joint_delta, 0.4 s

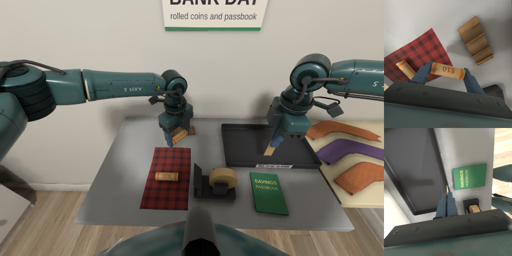R joints 108 51 -110 110 -81 81 -34, 433 -223 917, 0 0 -100, -100 0 0, 1. L joints 92 20 -104 81 -85 77 -70, 509 67 845, -1 -1 -100, 77 -64 0, 72. Torso joints 336. Base. Camera 112 3 1269, 72 3 -69, 4 -100 0

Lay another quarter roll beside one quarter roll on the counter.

R500500500501500500500499 L508585494692461494259483 B500500500
